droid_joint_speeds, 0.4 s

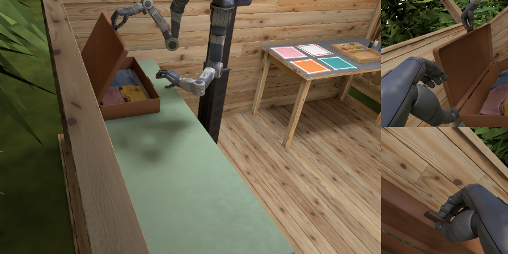R joints 19 11 6 131 13 -78 -10, 464 -313 470, 46 -9 -88, 87 -15 47, 3, tips 16 38 124, 21 56 125, 5 56 125, -12 57 121, -27 51 108. L joints 50 7 -12 83 88 -103 -91, 409 195 322, 32 -70 -64, -27 58 -77, 55, tips 15 -12 124, 21 -82 125, 4 -82 125, -12 -82 121, -27 -81 111. Torso joints 828. Base. Camera 1227 1591 1165, -49 -66 -58, -83 54 9

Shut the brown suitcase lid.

[0.04, -0.47, 0.06, 0.17, 0.18, 0.39, -0.12, 1.00, 0.000, 0.000, 0.000, 0.000, 0.000, 0.000, 0.000, 0.000, 0.000, 0.000, 0.000, 0.000, 0.000, 0.000, 0.000, 0.00, 0.00, 0.00, 0.00, 0.00, 0.00, 0.00, 0.42, 0.000, 0.000, 0.000, 0.000, 0.000, 0.000, 0.000, 0.000, 0.000, 0.000, 0.000, 0.000, 0.000, 0.000, 0.000, 0.000, 0.000, 0.000, 0.000]
